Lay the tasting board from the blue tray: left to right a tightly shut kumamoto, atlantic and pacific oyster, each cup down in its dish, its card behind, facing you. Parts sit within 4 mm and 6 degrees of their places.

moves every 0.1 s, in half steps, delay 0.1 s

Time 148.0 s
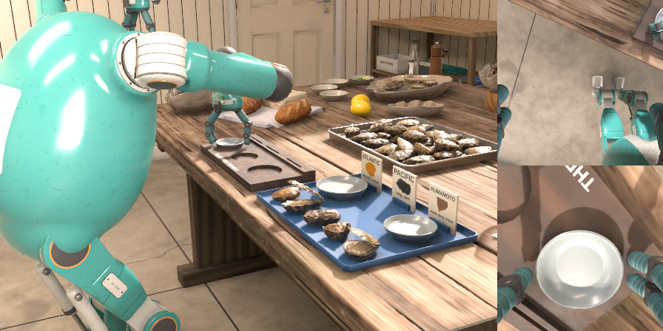C518 R486618684500600500405500531090t500446646i512553647m488553647e518566617 L422549709500600500568500426126t500575645i512426647m488426647e354515726

R537464436500502500500i500511500
R549478418500504500500
R554488411500504500500
R553492408500504500500
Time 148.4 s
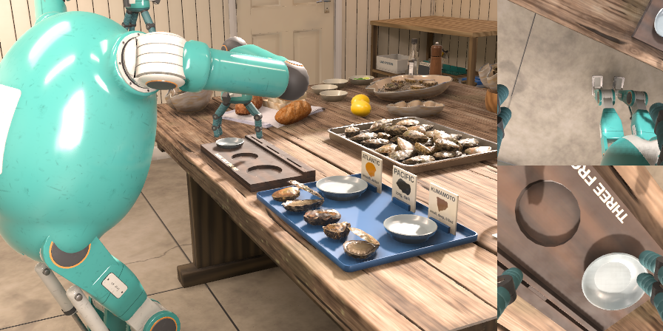C518 R496613668500600501406500533110t500436646i512563647m488563647e528564601 L422549709501600500568500426126t500575645i512426647m488426647e354515726

R553492408500504500500
R553494408498506500500
R555494409498506500500
R555494409498506500500
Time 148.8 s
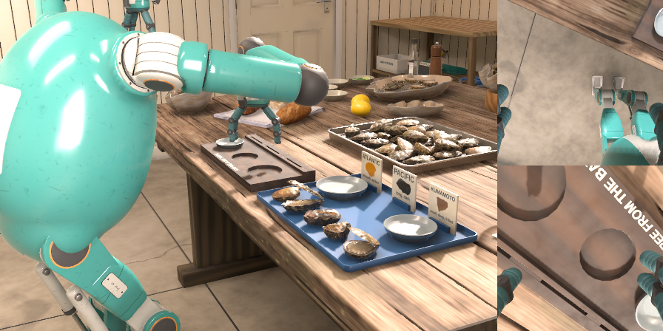C518 R508611648500600501407500537111t500436646i512563647m488563647e536562579 L422549709501600500568500426126t500575645i512426647m488426647e354515726

R553492408498506500500
R553492408500506500500
R552492410500506500500
R553494408498506500500
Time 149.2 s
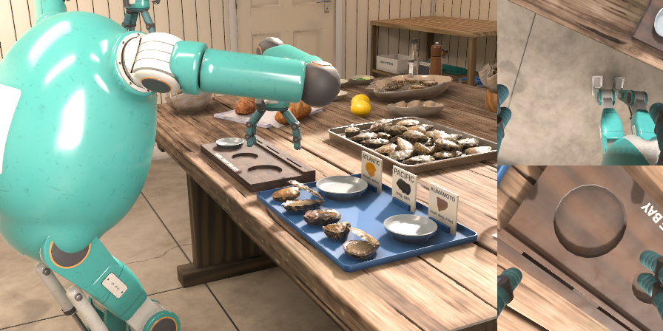C518 R520609628501600501409500541111t500436646i512563647m488563647e537556555 L422549709501600500568500426126t500575645i512426647m488426647e354515726

R552494410498506502500e481446398
R555492409500508502500
R555492409500508500500
R553494408500506500500
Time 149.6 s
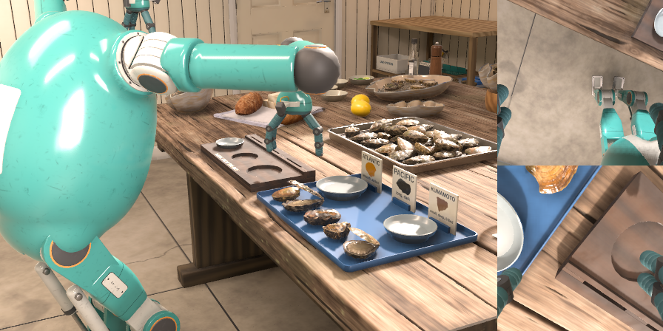C518 R532608608500600500411500546111t500436646i512563647m488563647e532543533 L422549709501600500568500426126t500575645i512426647m488426647e353515726

R552492410500506500500
R552492410500506500500
R553494408500508500500
R552494410500508500500
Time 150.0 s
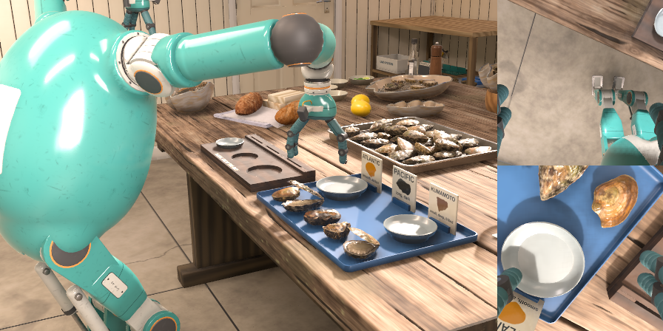C518 R542606591500600501413499550111t500436646i512563647m488563647e524531522 L422549709501600500568500426126t500575645i512426647m488426647e353515726

R554492411500506500500
R554492411500506500500
R553492408498506500500
R553494408498506500500
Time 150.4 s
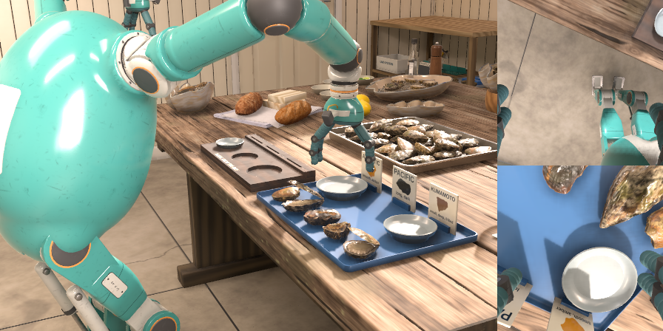C518 R556604568500600500416499555111t500436646i512563647m488563647e513513516 L422549709501600500568500427126t500575645i512426647m488426647e353515726

R555494409500506500500e479482492
R554494411500506500500e485492491
R554496411500506498500
R553502408 L500498500
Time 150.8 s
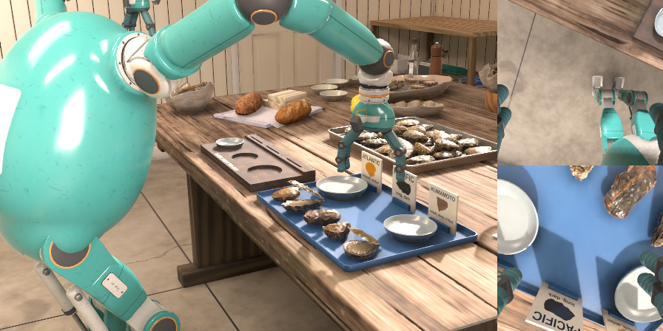C518 R568603548500600501419500559111t500436646i512563647m488563647e510511515 L422549709501600500568500427126t500575645i512426647m488426647e354515726

R552516410500504500500
R548534422500504500500
R539552434498504500500
R524556460
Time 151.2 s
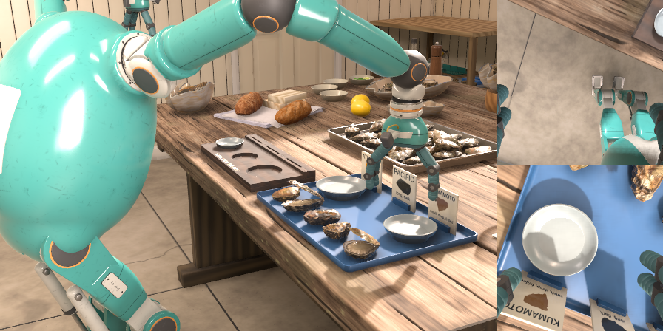C518 R578610531500600501421499561111t500436646i512563647m488563647e514517515 L422549709501600500568500426126t500575645i512426647m488426647e354515726

R510550482
R503530494
R500510500
hold
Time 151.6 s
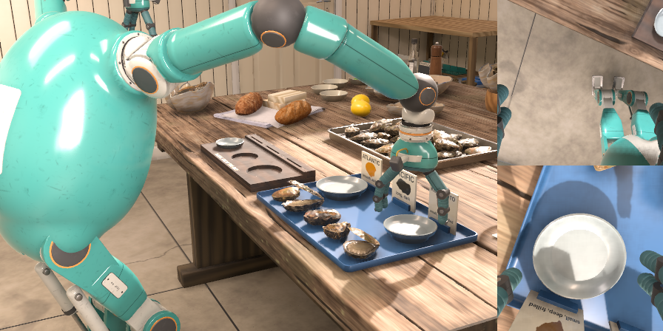C518 R580617528500600500421500561111t500436646i512563647m488563647e516521515 L422549709500600500568500427126t500575645i512426647m488426647e354515726

hold
R500514500
R500530498500502502500
R500534498497502504500
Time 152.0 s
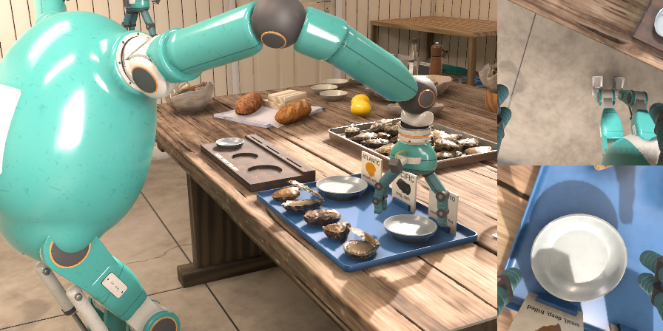C518 R580620528499600500421500562111t500436646i512563647m488563647e517523515 L422549709501600500568500426126t500575645i512426647m488426647e354515726

R500528498t500506500i500497500m500497500
R500516500t500507500i500496500m500496500
R498506500i500496500m500496500
Rt500502500i500496500m500496500
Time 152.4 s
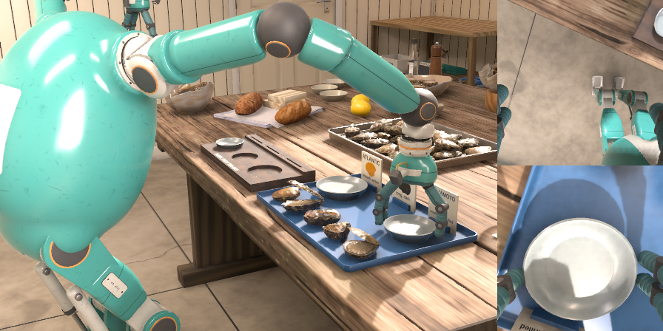C518 R580624528499600499421500562102t500441646i512560647m488560647e518526516 L422549709500600500568500426126t500575645i512426647m488426647e354515726

Rt500496500i500496500m500496500
Ri500496500m500496500
Ri500496500m500495500
Ri500495500m500495500
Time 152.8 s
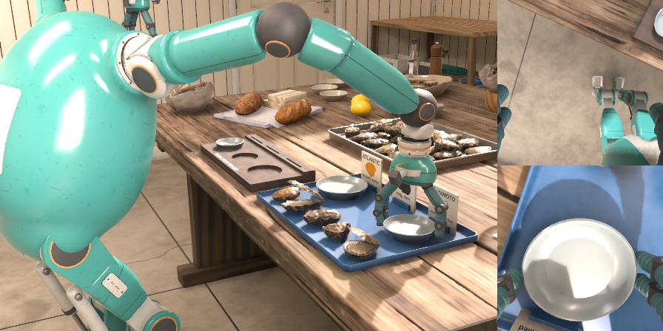C518 R579624528499600499421500562101t500438646i512556647m488556647e518525516 L422549709500600500568500426126t500575645i512426647m488426647e354515726

Ri500495500m500495500
Ri500495500m500499500
Rt500504500i500499500
R500496500t500510501i500497500m500496500
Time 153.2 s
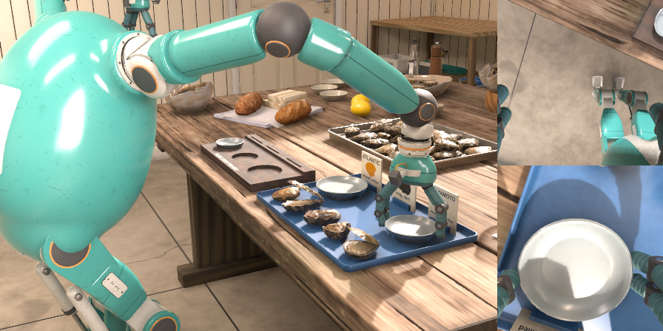C518 R579624528499600499421500562099t500437645i512552647m488553647e518525516 L422549709500600500568500426126t500575645i512426647m488426647e354515726

R500478500t500515501i500493500m500491500
R499454504t500517501i500488500m500488500
R493428513500498500500t500515501
R483414525500496500500t500516501i500486500m500486500
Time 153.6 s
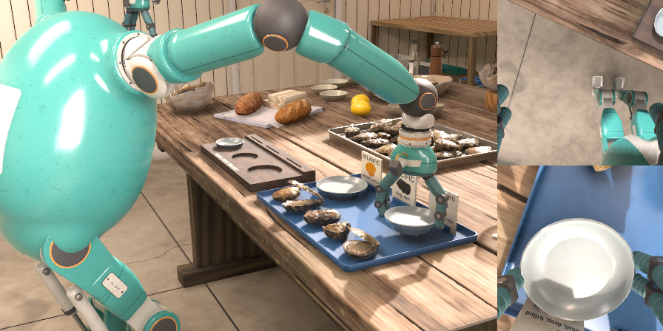C518 R579615529499600499421500561095t500441645i512553646m488553646e516520515 L423549709500600500568500426126t500575645i512426647m488426647e354515726

R471416543500494500500
R459430563500494500500
R450452578500494500500e476470495
R447472585500494502500
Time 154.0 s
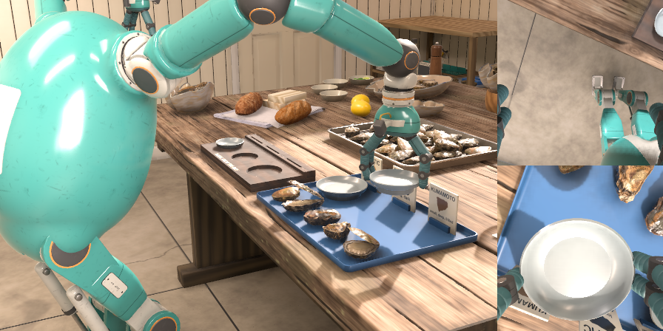C518 R570600542500600498418501558095t500440645i512552646m488552646e509510514 L422549709500600500568500426126t500575645i512426647m488426647e354515726

R444490589500494502500
R441500590500494500500
R441504590502494500500
R443504591502492500500
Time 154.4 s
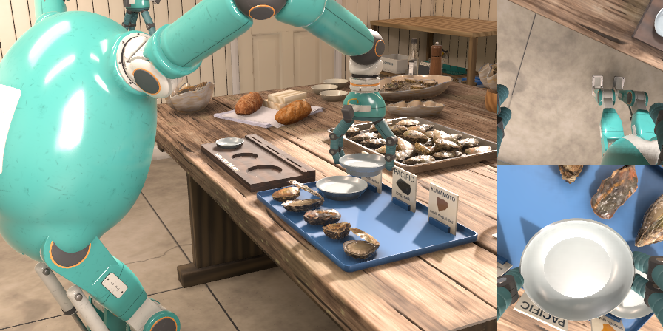C518 R558599562499600498416500554095t500440645i512552646m488552646e510509515 L422549709500600500568500426126t500575645i512426647m488426647e354515726

R443506591502492500500
R443506591502492500500
R443504591500492500500
R443504591500492500500
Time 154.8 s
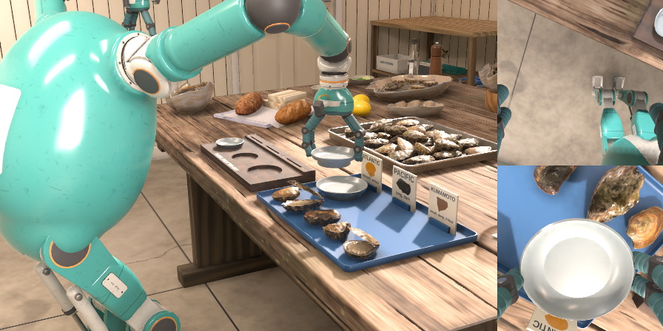C518 R545601582500600499413500549095t500440645i512552646m488552646e517519517 L422549709500600500568500426126t500575645i512426647m488426647e354515726

R443506591502492500500
R446506589502492500500e555584550
R443504591500494502500
R443504593500494500500
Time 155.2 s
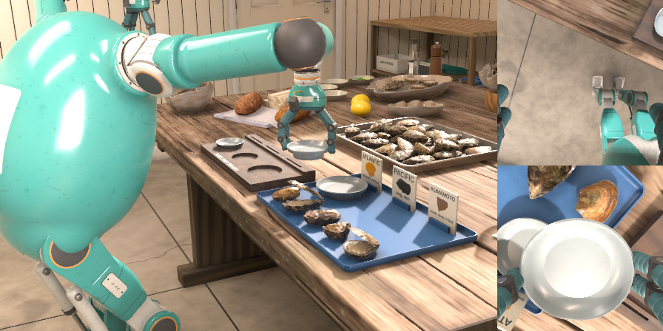C518 R532602602500600499410500544095t500440645i512552646m488552646e529537528 L422549709500600500568500426126t500575645i512426647m488426647e354515726

R443506591502492500500
R443506591502492500500
R443506591500492500500
R443504591500492500500
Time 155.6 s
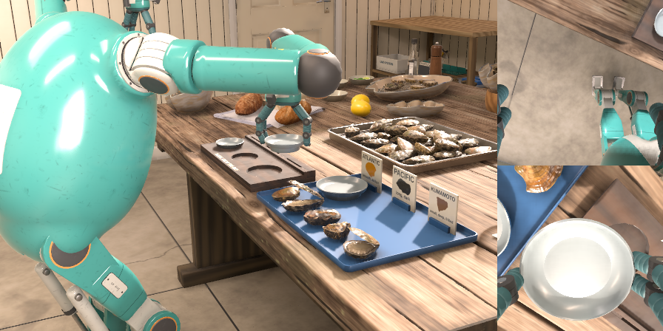C518 R519603622500600500408500538095t500440645i512552646m488552646e537553550 L422549709500600500568500426126t500575645i512426647m488426647e354515726

R443504591502494500500
R443506593502494500500e502524613
R441510590502494500500e497502609
R444514589502494500500e489500606
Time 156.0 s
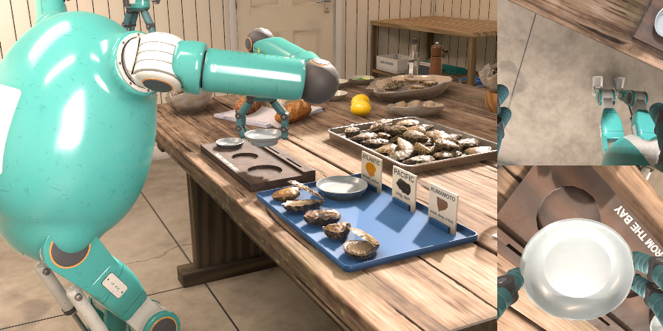C518 R508605639500600500406500534095t500440645i512552646m488552646e538558569 L422549709500600500568500426126t500575645i512426647m488426647e354515726

R449528582e482516594
R455544573502496500500
R470552547
R486548522500498500500
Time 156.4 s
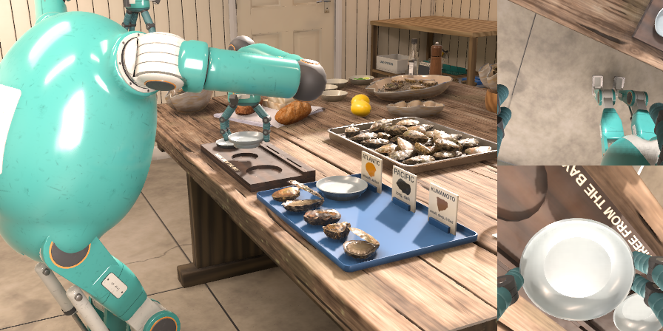C518 R497614657500600500405500531095t500440645i512552646m488552646e533563592 L422549709500600500568500426126t500575645i512426647m488426647e354515726

R495530507
hold
hold
hold
R502504502
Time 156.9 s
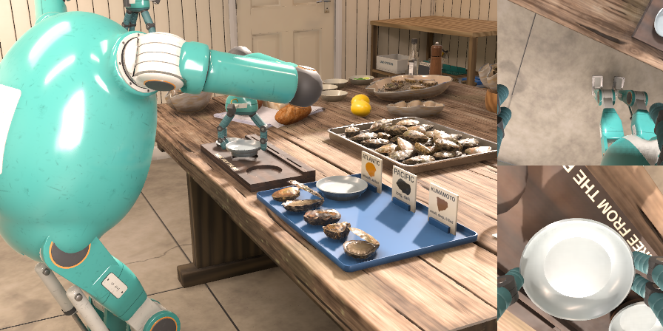C518 R496618658500600500405500531095t500440645i512552646m488552646e532565592 L422549709500600500568500426126t500575645i512426647m488426647e354515726

R501508504
R500514502
R500516500
R500516500
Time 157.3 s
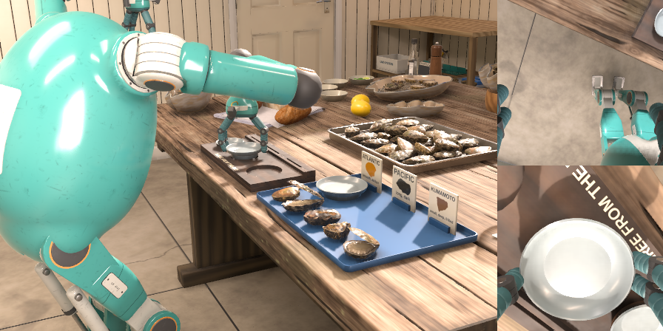C518 R496621658500600500405500530095t500440645i512552646m488552646e532567592 L422549709500600500568500426126t500575645i512426647m488426647e354515726

R500512500t500512501i500490501m500490501
R500508500t500504500i500497500m500497500
Rt500499500i500501500m500501500
R500500500t500498500i500502500m500502500
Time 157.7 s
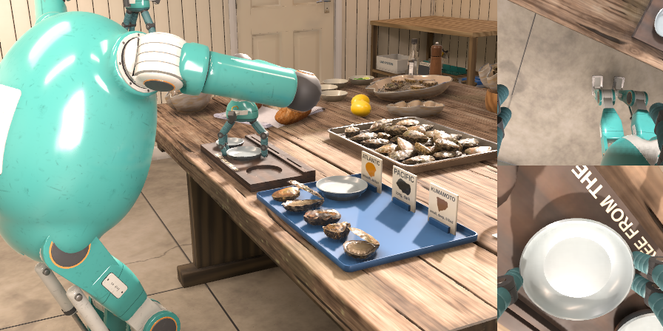C518 R496623658500600500405500530097t500439645i512553646m488553646e531568592 L422549709500600500568500426126t500575645i512426647m488426647e354515726

Rt500497500i500503500m500503500
Rt500497500i500504500m500504500
Rt500495500i500509500m500508500
Rt500499500i500507500
Rt500501500
hold
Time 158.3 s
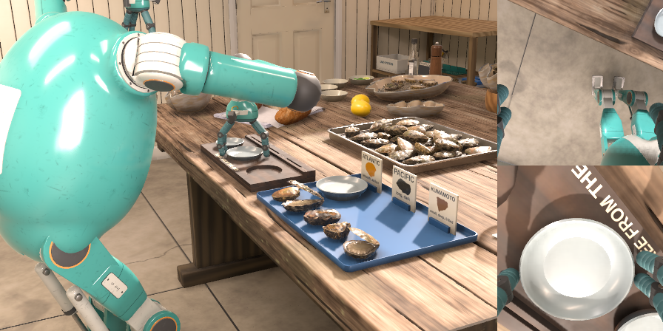C518 R496622658500600500405500530110t500435645i512562647m488562646e531568592 L422549709500600500568500426126t500575645i512426647m488426647e354515726

R500498500
R500480500t500501500
R503462494t500498500i500503500m500503500
R521460474t500491501i500510500m500510500
R543468449500502500500t500491500i500510500m500510500
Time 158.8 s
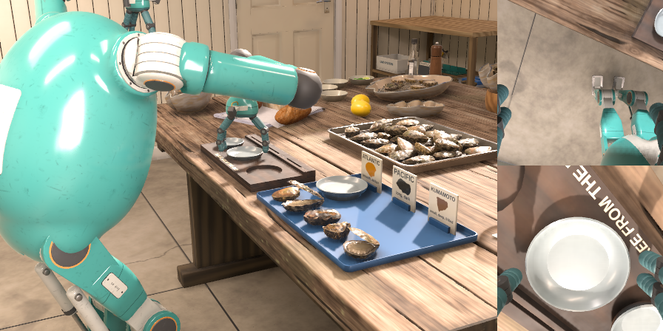C518 R497617657500600501405500530112t500435645i512564647m488564647e533564590 L422549709500600500568500426126t500575645i512426647m488426647e354515726

R559480430500504500500
R562492423500506502500t500498500
R562496421498506502500
R564498423498506500500
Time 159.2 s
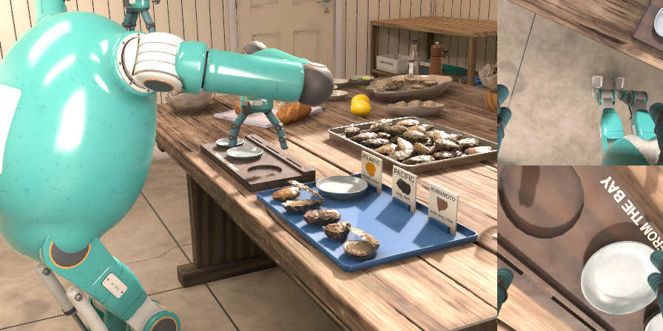C518 R510613642500600501406499534126t500427645i512573646m488573646e538560570 L422549709501600500568500426126t500575645i512426647m488426647e354515726

R564498421500506500500
R564498421500508500500e495460403
R564498421500508500500
R564498423498506500500
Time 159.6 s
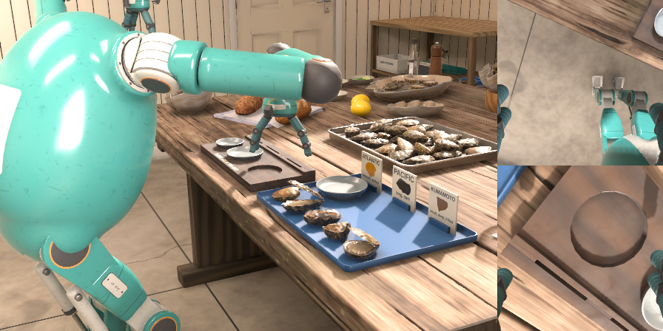C518 R524613625500600501408499539126t500426646i512573646m488573646e537552548 L422549709501600500568500426126t500575645i512426647m488426647e354515726

R564498423498506500500
R564498423500508500500
R564498421500508500500
R564498423500506500500
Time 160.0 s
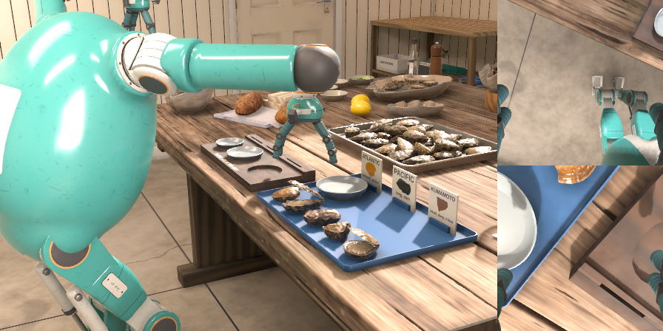C518 R539612608499600500410499544126t500426646i512573646m488573646e531543532 L422549709501600500568500426126t500575645i512426647m488426647e354515726

R561500426500506500500
R559506430
R543518447
R527526469
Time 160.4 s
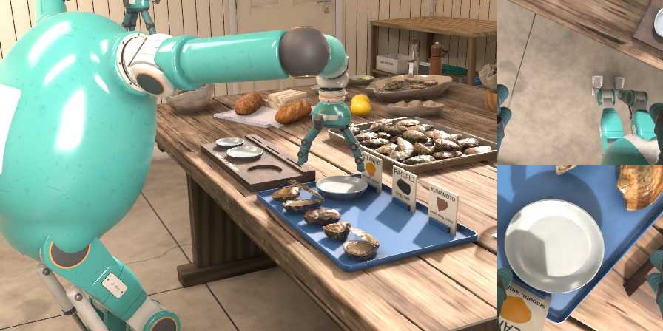C518 R552613592499600500412499547126t500426646i512573646m488573646e527536524 L422549709501600500568500426126t500575645i512426647m488426647e354515726

R513518484
hold
hold
hold
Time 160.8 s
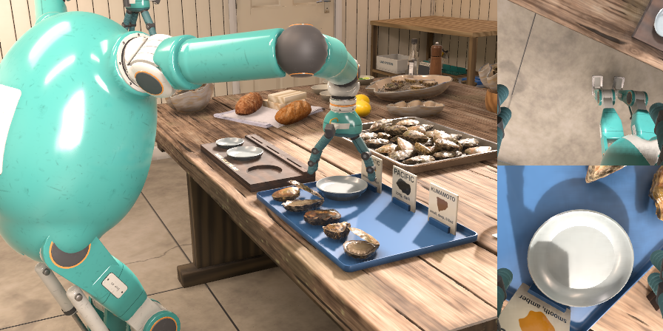C518 R555616589499600500411500546126t500426646i512573646m488573646e526536524 L422549709500600500568500427126t500575645i512426647m488426647e354515726

R500500500500502500500
R500504500
R500518502
R501532504
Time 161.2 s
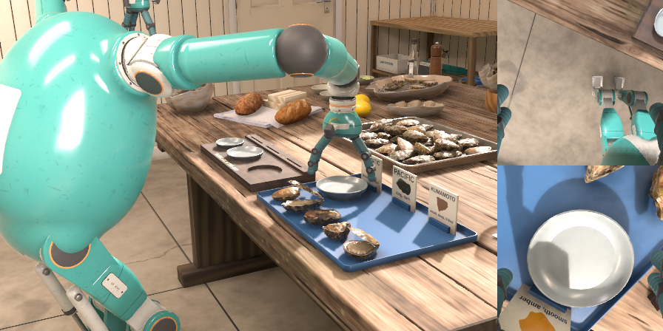C518 R554618589499600500412500547126t500426646i512573646m488573646e527537524 L422549709501600500568500426126t500575645i512426647m488426647e354515726

R501536504498500502500
R501530504t500504500i500495500m500495500
R502520502t500505500
R500508500i500495500m500495500
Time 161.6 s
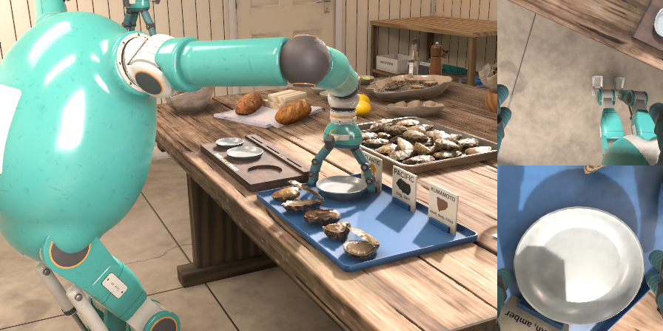C518 R555624590499600499412499547122t500430646i512569647m488569647e528541526 L422549709500600500568500426126t500575645i512426647m488426647e354515726

R500502500t500504500i500495500m500495500
Ri500495500m500495500
Rt500501500i500495500m500495500
Rt500502501i500498501m500498501
Rt500509503i500495502m500495502
